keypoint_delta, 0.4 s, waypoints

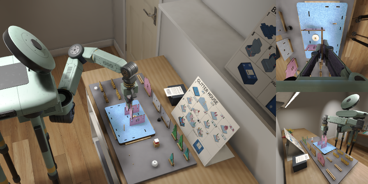R -27 1227 1247, 0 100 0, -94 0 -35, 3. Base. Camera 1405, 1 67 74, 100 -2 0

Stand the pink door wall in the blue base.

R500534500496500498504500502
